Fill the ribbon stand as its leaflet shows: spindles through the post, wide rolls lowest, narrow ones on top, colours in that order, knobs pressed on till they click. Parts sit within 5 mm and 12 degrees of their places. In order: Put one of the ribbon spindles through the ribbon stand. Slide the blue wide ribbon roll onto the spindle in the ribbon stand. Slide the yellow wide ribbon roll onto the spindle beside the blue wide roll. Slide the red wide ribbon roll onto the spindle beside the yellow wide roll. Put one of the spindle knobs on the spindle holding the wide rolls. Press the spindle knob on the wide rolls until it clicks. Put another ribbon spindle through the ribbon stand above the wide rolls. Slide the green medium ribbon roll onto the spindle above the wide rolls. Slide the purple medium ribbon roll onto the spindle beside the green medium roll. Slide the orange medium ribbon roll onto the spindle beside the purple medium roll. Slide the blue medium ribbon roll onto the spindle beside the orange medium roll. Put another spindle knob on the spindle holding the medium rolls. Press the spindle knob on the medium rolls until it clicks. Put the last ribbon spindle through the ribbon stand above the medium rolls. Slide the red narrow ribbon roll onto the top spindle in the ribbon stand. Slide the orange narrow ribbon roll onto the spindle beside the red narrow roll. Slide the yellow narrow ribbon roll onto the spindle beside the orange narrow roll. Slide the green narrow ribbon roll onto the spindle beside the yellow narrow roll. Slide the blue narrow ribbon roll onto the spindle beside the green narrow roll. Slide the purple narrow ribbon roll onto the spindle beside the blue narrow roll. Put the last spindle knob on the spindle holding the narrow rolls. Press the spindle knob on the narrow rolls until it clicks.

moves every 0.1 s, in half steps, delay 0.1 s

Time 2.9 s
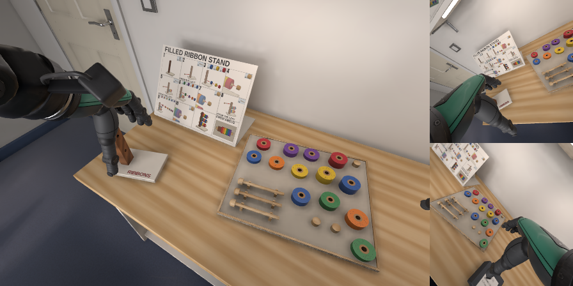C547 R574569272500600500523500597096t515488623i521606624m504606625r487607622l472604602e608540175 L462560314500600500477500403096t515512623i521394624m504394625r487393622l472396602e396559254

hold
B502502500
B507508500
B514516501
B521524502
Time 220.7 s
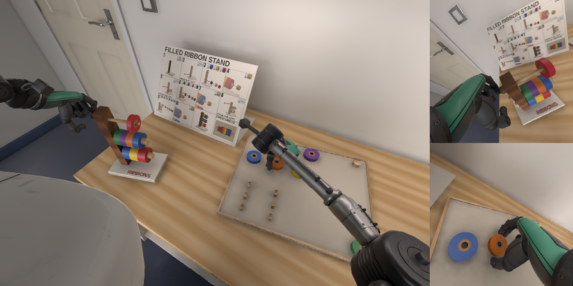C547 R550639363500600500580500560058t514510624i524583625m506583626r490540566l479539560e566591270 L406594368518598496475500403019t517476606i517430608m506456574r490460566l478461559e340570282

Rt501505500i500495500m500495500
hold
Rt500505500i500495500m500495500
Rt500504500i500495500m500495500
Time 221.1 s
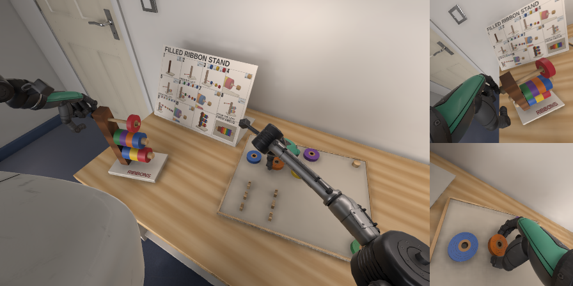C547 R550639363500600500580500560049t515514624i524578626m506578626r490540566l479539560e566591270 L406594368518598496475500403018t517476606i517430607m506456574r490460566l478461559e340570282

Rt499500500i500499500m500499500
Rt501507500i499497500m500497499r500500499l500500499
Rt501514498i499495499m500495498r500500497l501500497
Rt502518497i499492499m500492498 Li500500501
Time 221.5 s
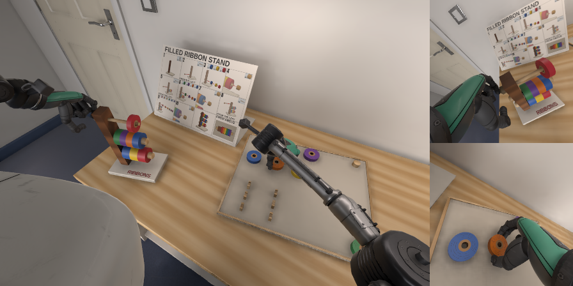C547 R550639363500600500580500560047t515515625i524577626m506577625r490540566l479539559e566591270 L406594368518598496475500403018t517476606i517430607m506456574r490460566l478461559e340570282

R500488500500500502500t501517497r500500497l501501497
R502466500502500506500t501518497i499490499m500490498r500500497l501500497
R498440500503500512500i499489498r500500497l500500498e512476495
R490420498503502520500r500500497l500500498e512470495
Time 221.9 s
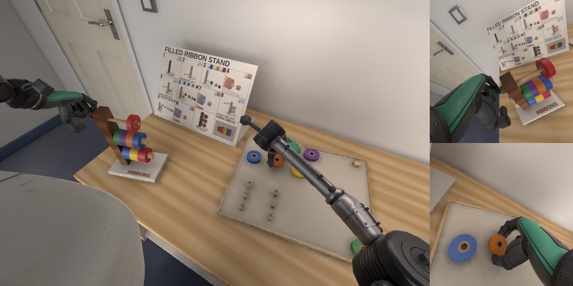C547 R550635363497600501580502560045t515517624i524576626m507576625r490540561l480539555e567591270 L406594368518598496475500403018t517476606i517430608m506456574r490460566l478461559e340570282

R470420497505502528500
R446438497506502534500t501517497i499491499r500501497l500501498 Li500500499
R428460499506502536500
R418470498506502538500
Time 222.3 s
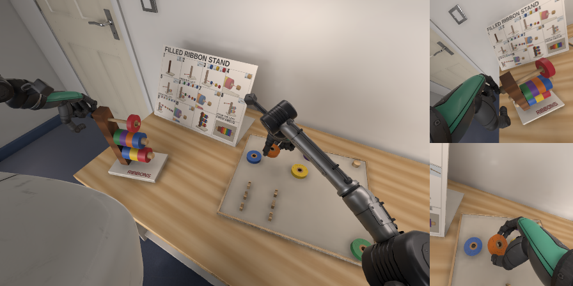C547 R539621363474596506579517559045t515516624i524576626m507576625r491541558l479540552e568587269 L406594368518598496475500403019t517476606i517430607m506456574r490460566l478461559e340570282

R418472498506502538500t501516497m499492498r499501499l500501499
R416472498506502540500i499492498e496508504
R418472498508502540500r500501499l500501499
R418472496508502538500r500501499
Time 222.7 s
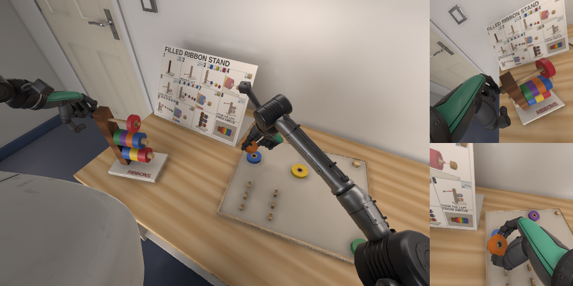C547 R522615363450586511572535559045t515516624i524576625m506576625r490542557l478541551e567589270 L406594368518598496475500403019t517476606i517430607m506456574r490460566l478461559e340570282

R416472496506502538500t501518497i499491499
R416472498506502538500m500491498r500501499
R416474498508502538500 Li500500501
R416474498508502540500t500518497
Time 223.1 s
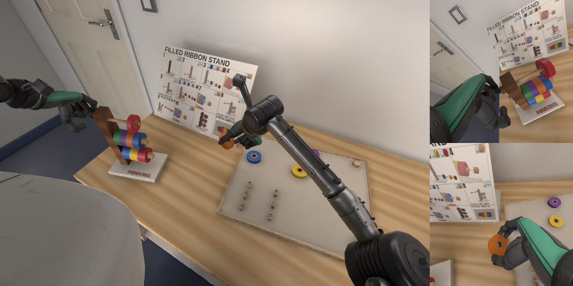C547 R504609363430569516562549560045t515516624i524576625m506576625r490543556l478541551e564593272 L406594368518598496475500403019t517476606i517429607m506456574r490460566l478461559e340570282

R416474498508502540500e486522503
R416474498508502538500
R416474496508502538500
R416476496506502538500
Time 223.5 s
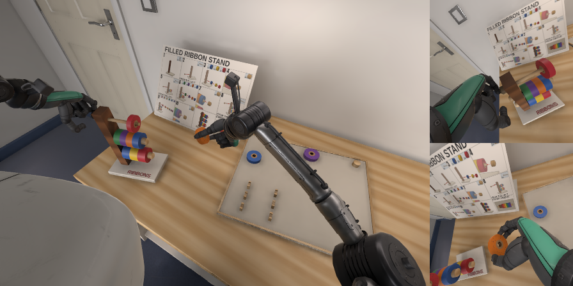C547 R488604363416550520550560562045t515516624i524576625m506576626r490543556l478541551e562596272 L406594368518598496475501403019t517476606i517429608m506456574r490460566l478461559e340570282

R416474498508502540500
R414472498508500538500 Li500500499
R416474496508500538500e470532509
R422476498506502534500
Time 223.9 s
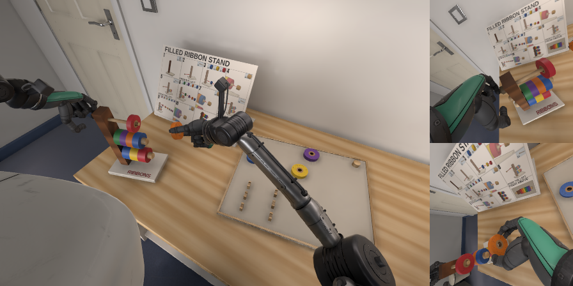C547 R471597363406525523534568565045t515516624i524576625m506576626r490543556l478541551e556603274 L406594368518598496475500403019t517476606i517430608m506456574r490460566l478461559e340570282

R432482499505502530500
R442482499505502526500
R452488500505502520500
R462494502503500512500
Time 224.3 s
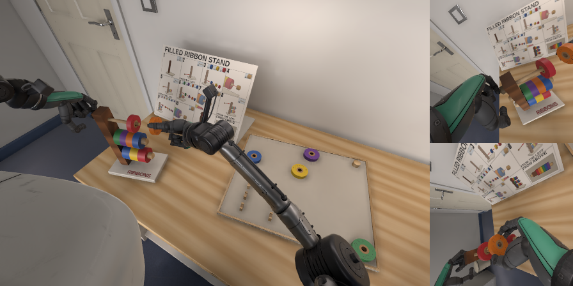C547 R456593363403503525520571567045t515516624i524576625m506576626r490543556l478541551e548610276 L406594368518598496475500403019t517476606i517429607m506456574r490460566l478461559e340570282

R476498503502500506500
R488498501 Li500500501
hold
hold
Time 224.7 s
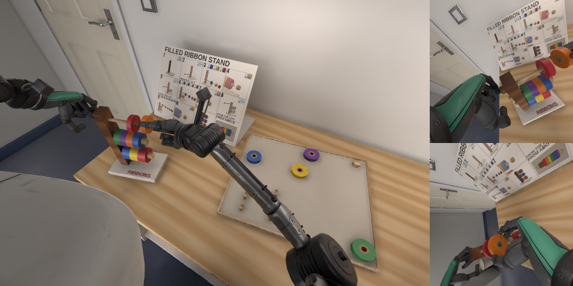C547 R453593364403501525518571568045t515516624i524576625m506576626r490543556l478541551e546611277 L406594368518598496475500403019t517476606i517429608m506456574r490460566l478461559e340570282

hold
hold
R494502502
R488504501500502502500 Li500500499
R484504503502502504500
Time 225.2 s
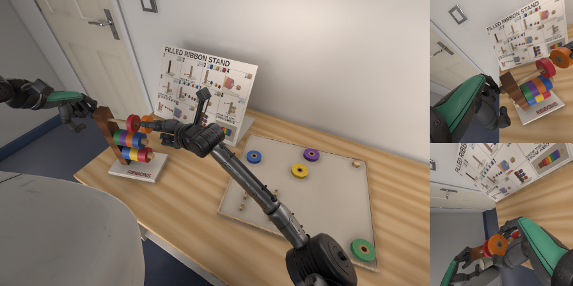C547 R452593364403501525518571568045t515516624i524576625m506576626r490543556l478541551e545611277 L406594368518598496475500403019t517476606i517429608m506456574r490460566l478461559e340570282

R484504501502502504500
R488502503
R490500502
R492498502
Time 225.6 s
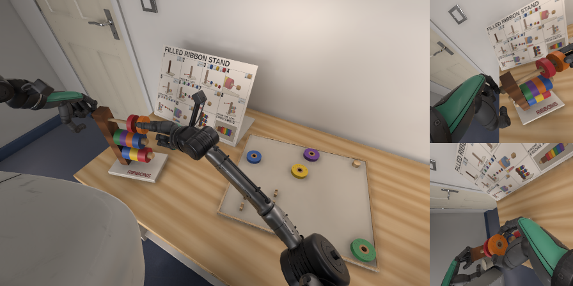C547 R449594365404498526517571568045t515516624i524576625m506576626r490543556l478541551e542613278 L406594368518598496475500403019t517476606i517429607m506456574r490460566l478461559e340570282

R490500502
R482498505e490494510
R474498507e483492513 Li500500501
R472498507
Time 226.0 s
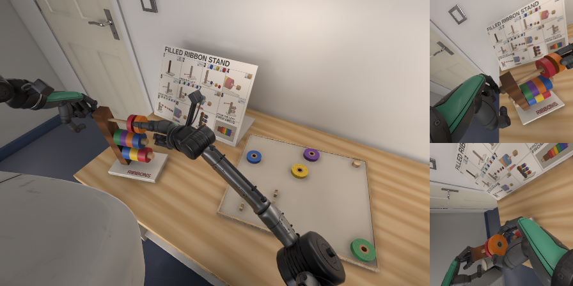C547 R446594366404498526518571568045t515516624i524576625m506576626r490543556l478541551e540612280 L406594368518598496475500403019t517476606i517429607m506456574r490460566l478461559e340570282

R478498505
R488498503
hold
hold
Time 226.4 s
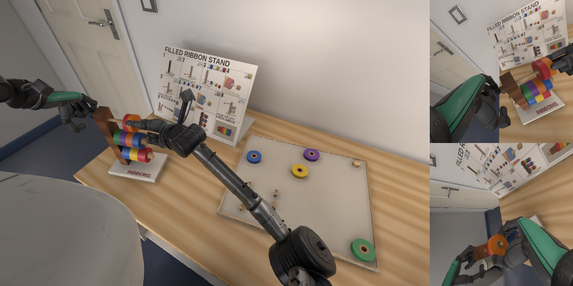C547 R442593367404498526517571568045t515516624i524576625m506576626r490543556l478541551e538611281 L406594368518598496475500403019t517476606i517429608m506456574r490460566l478461559e340570282

R500500498 Li500500499
hold
Rt501509499i500495499m500496499
Rt501500500i500499500m500499500
Rt500499500i500501500m500501500 Li500501500
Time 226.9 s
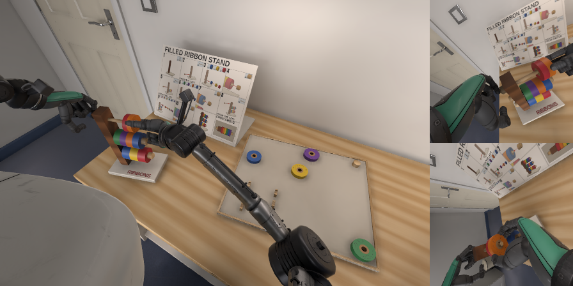C547 R442594366404498526518571568046t515516624i524576625m506576626r490543556l478541551e538611281 L406594368518598496475500403019t517476606i517429607m506456574r490460566l478461559e340570282

Rt500499500i500502500m500502500
Rt500499500i500503500m500503500
Rt500498500i500503500m500503500
Rt500496500i500504500m500505500r500500503l500500502
